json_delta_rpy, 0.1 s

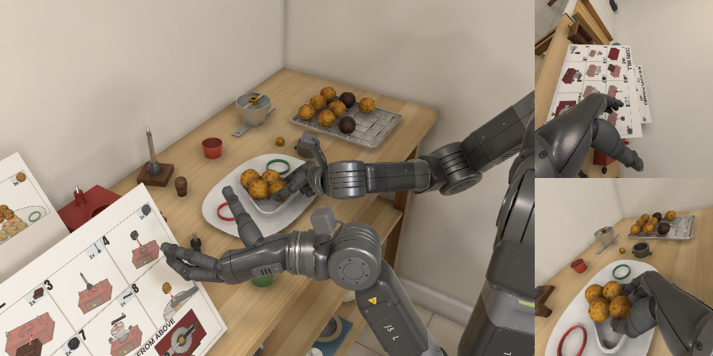R 527 10 37, 72 26 -64, 24 -96 -13, 29, tips 16 15 124, 16 74 126, 7 45 63, -10 43 55, -22 42 51. L 433 387 270, 97 -20 14, -24 -90 37, 96, tips 15 12 123, 21 -106 124, 4 -106 125, -13 -107 122, -28 -104 102. Base. Camera 45 801 772, 44 -66 -61, -84 -54 -1

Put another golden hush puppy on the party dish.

{"right": {"position": {"x": 0.0, "y": 0.1, "z": 0.9}, "grip": 0.39, "thumb": {"thumb_x": 0.2, "thumb_y": -6.9, "thumb_z": 0.0}, "index": {"index_x": 0.5, "index_y": 7.7, "index_z": 0.0}, "middle": {"middle_x": 0.0, "middle_y": -0.2, "middle_z": 3.5}, "ring": {"ring_x": 0.1, "ring_y": -2.3, "ring_z": 4.2}, "little": {"little_x": -0.4, "little_y": 0.0, "little_z": 2.0}}}
